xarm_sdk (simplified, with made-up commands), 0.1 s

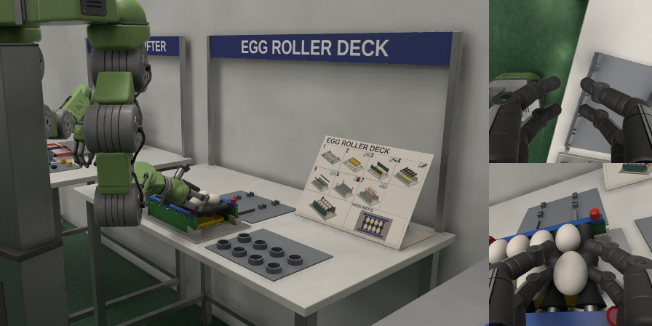R 473 -96 958, 90 -9 -43, -23 -93 -28, 32, tips 18 -24 146, 18 24 146, -18 26 147, -18 -27 147. L 517 473 989, 0 0 -100, 100 -5 0, 22, tips 18 18 147, 18 -19 147, -18 -19 147, -18 19 146. Base. Camera -735 -1071 1434, 81 54 -23, 55 -83 0
right.set_servo_cartesian([472.8, -96.5, 958.4, -146.9, -58.7, -42.8])
right.set_gripper_position(217)
right.move_thumb(18.4, -24.0, 146.3)
right.move_index(18.4, 24.3, 146.3)
right.move_middle(-18.4, 26.5, 147.0)
right.move_ring(-18.4, -26.7, 147.1)
left.set_servo_cartesian([516.9, 473.4, 988.7, -179.8, -0.1, 87.2])
left.set_gripper_position(147)
left.move_thumb(18.0, 18.4, 146.6)
left.move_index(18.4, -19.4, 146.8)
left.move_middle(-18.4, -18.5, 146.7)
left.move_ring(-18.4, 18.7, 146.5)
base.move(0.0, 0.0, 0.0)

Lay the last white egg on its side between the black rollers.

right.set_servo_cartesian([472.8, -96.6, 958.1, -146.5, -58.7, -43.3])
right.set_gripper_position(259)
right.move_thumb(18.4, -29.0, 146.3)
right.move_index(18.4, 29.3, 146.3)
right.move_middle(-18.4, 11.4, 142.0)
right.move_ring(-18.4, -9.7, 141.1)
left.set_servo_cartesian([517.2, 473.6, 988.6, -179.8, -0.1, 87.2])
left.set_gripper_position(146)
left.move_thumb(18.1, 18.7, 146.7)
left.move_index(18.4, -19.4, 146.7)
left.move_ring(-18.4, 18.4, 146.4)
base.move(-0.1, 0.0, 0.0)
